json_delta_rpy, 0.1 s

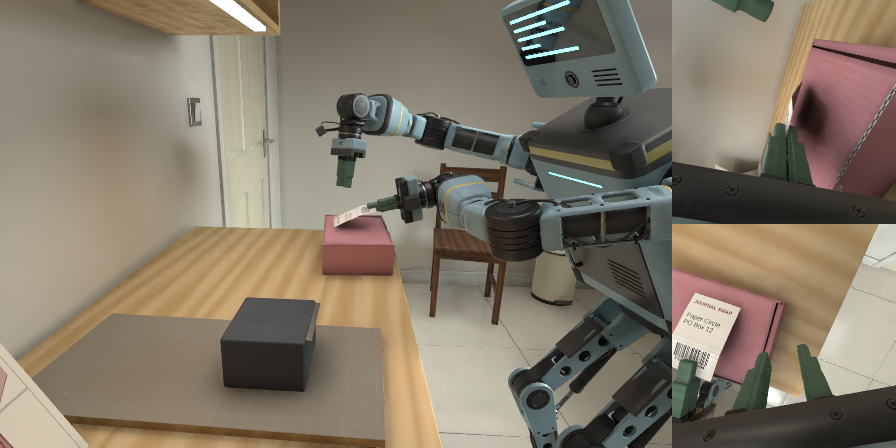R 632 -310 1012, 12 13 -98, 39 -92 -7, 30. L 576 -181 972, 98 -2 -22, -22 -1 -98, 0. Base. Camera 789 809 1228, -12 -95 -29, -99 12 1

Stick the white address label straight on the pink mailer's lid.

{"right": {"position": {"x": 2.8, "y": 9.1, "z": -3.0}, "rotation": {"roll": -0.3, "pitch": -0.2, "yaw": 0.0}}, "left": {"position": {"x": -0.4, "y": 0.0, "z": -6.3}}}
